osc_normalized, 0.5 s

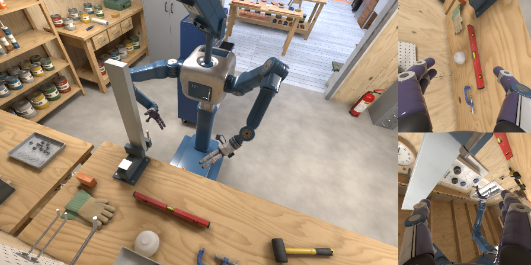R 380 -229 179, 77 55 33, -18 68 -71, 126, tips 0 -75 146, 12 74 147, -12 74 147. L 638 212 311, 55 -57 -60, -63 18 -75, 109, tips 0 64 145, 12 -62 146, -12 -62 146. Camera 1133 288 1098, -63 -17 -75, -34 94 7

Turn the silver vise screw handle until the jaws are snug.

[-0.005, 0.297, -0.447, 0.166, 0.786, -0.071, -0.99, 0.000, 0.000, 0.000, 0.000, 0.000, 0.000, 0.000, 0.000, 0.000, 0.000, 0.000, 0.000, 0.000, 0.000, 0.000, -0.73, 0.000, 0.000, 0.000, 0.000, 0.000, 0.000, 0.000, 0.000, 0.000]
